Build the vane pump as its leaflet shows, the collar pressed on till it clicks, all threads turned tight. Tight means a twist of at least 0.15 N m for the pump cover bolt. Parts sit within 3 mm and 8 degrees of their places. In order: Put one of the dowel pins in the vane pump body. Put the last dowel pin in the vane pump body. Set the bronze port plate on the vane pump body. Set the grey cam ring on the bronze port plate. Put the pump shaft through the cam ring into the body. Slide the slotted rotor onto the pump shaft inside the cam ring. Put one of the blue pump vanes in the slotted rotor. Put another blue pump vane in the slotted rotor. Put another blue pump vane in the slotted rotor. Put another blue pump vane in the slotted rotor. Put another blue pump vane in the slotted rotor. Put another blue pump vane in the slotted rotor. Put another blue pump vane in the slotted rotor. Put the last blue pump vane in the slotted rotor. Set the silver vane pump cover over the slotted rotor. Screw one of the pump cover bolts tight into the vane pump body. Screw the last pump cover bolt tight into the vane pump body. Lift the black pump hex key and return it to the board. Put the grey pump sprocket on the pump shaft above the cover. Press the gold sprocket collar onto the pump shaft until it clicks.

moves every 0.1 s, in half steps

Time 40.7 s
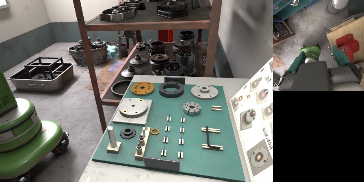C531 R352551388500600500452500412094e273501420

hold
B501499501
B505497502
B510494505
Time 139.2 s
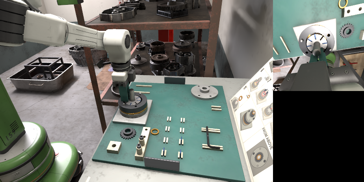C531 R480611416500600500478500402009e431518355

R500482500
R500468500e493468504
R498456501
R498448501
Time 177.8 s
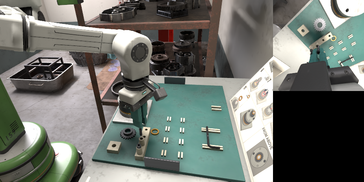C531 R495600368500600500558500581011e414517350

R491462579500412500500e511476508
R491470595501400502500e517484507
R490472602501396502500e524488508
R491480599500398500500e529496508
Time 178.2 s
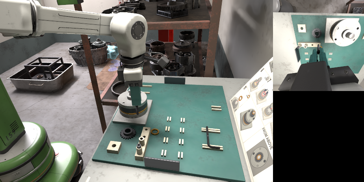C531 R493593387500600500493500600011e417513351

R491488592500402500500e531496508
R492500576501416502500e533504508
R494516550501438502500e527514504
R498522526502464499500
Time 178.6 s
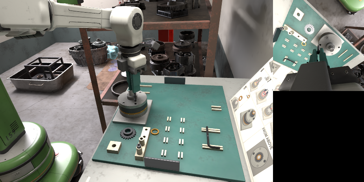C531 R491593402500600499438500578011e424514353

R499516512502484499500
R499508503
hold
hold
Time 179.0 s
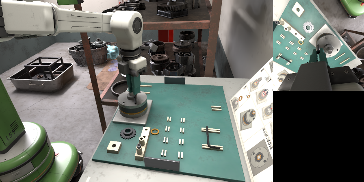C531 R491596404500600500432500573011e424516353

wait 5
R500502500500502500500
R500506500502504499500
R498508501
R498508501
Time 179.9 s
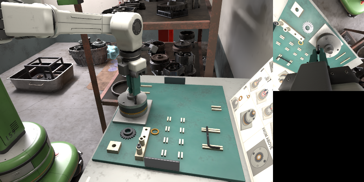C531 R490597404500600501434500575011e424517353

R500516500
R500524500
R500532500
R500534500
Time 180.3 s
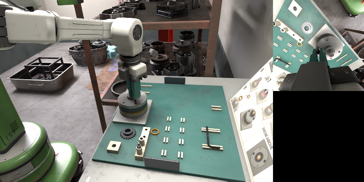C531 R491601404500600501433500575011e425520352

R500532500
R500524500
R500514500
hold
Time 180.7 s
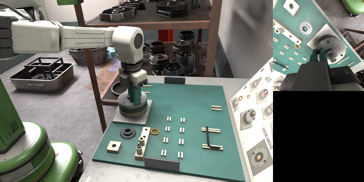C531 R490607404500600502434499575011e426524352

hold
R499500498499550498500e501498502
R499500498500600500500
R499500498500622500500
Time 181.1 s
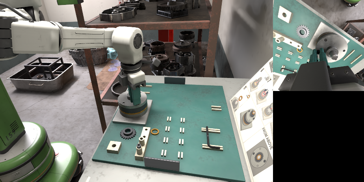C531 R491607404501600501463499593011e425525352

R497500499501624502500e500510500
R498500501501624502500
R498500501501624502500
R498500501501624502500e496510497
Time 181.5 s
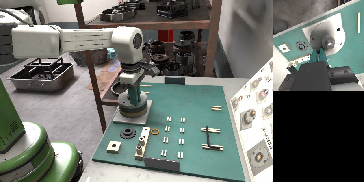C531 R491607404501600500549499587011e425527351

R498500501501624502500
R498500501503622501500e497510499
R498500501503622501500
R498500501503624501500
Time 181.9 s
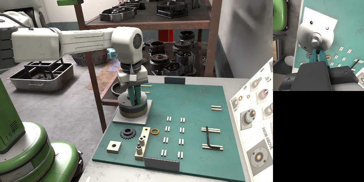C531 R490607404501600500599499517011e424530351

R499500503503624501500e500512500
R501500502501624502500
R501500502501624502500
R501500502503624501500e496514497
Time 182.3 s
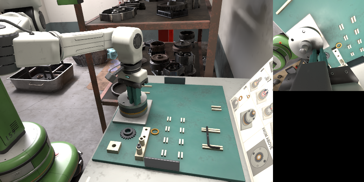C531 R490607404501600500574500433011e424533351

R501500502503624501500
R501500502503624501500
R501500502502624499500e497518499
R503500501502624499500
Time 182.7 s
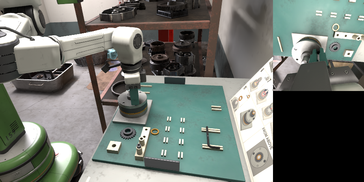C531 R490607404501600500494500400011e423536350

R502500499503624501500e495516498
R502500499503622501500
R502500499500624500500
R502500499500624500500e498520501
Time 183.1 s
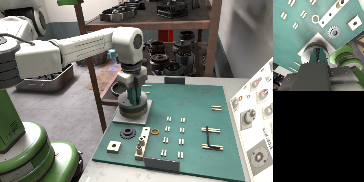C531 R490607404500600501419501442011e423540350

R502500499500624500500
R502500499500624500500e498518501
R499500498500616500500
R499500498500574500500
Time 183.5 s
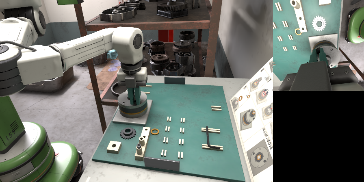C531 R490607404501600501403501525011e422544351

R499500498500528500500
hold
hold
R499500498500500500510
R499500498500500500506
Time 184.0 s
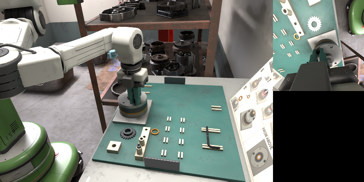C531 R490607404501600501407501537011e422545351

hold
hold
R500500500500472500500e502488499
R500500500500426500500
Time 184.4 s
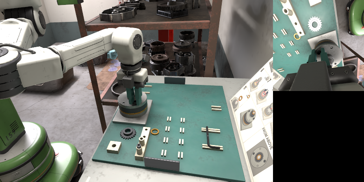C531 R490607404501600501405501531017e422544350

R498498501500390500500e504478500
R499498503499378498500
R500500500499376498500e502478499
R500500500499376498500
